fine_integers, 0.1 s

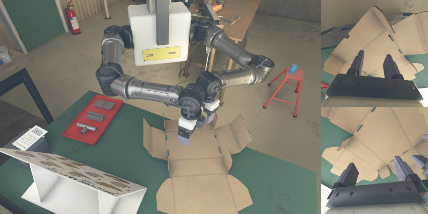R 613 7 993, -2 5 -100, -76 65 5, 92. L 504 108 944, 5 1 -100, 85 53 5, 50. Base. Camera 1081 -188 1605, -71 13 -70, 18 98 -1
61343,689,99322,-13088,28495,828,9175,50417,10834,94425,15030,27126,572,5017,0,0,0

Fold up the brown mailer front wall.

62210,1408,99023,-15406,27315,534,9175,49071,10864,95025,17172,25708,606,5017,7,8,2
